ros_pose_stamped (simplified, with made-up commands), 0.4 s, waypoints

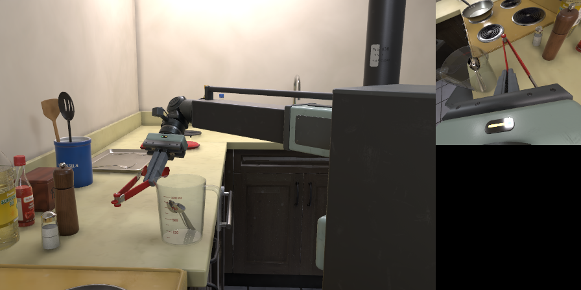R -112 735 121, -68 -37 -63, -48 88 1, 4. Camera -654 -128 410, 66 73 -19, 74 -67 0
pose: {position: {x: -0.1117, y: 0.7348, z: 0.1213}, orientation: {x: 0.227, y: -0.875, z: 0.104, w: 0.415}}
gripper: {position: 0.0036}

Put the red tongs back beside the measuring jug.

pose: {position: {x: -0.1117, y: 0.7350, z: 0.0763}, orientation: {x: 0.224, y: -0.871, z: 0.104, w: 0.424}}
gripper: {position: 0.0004}
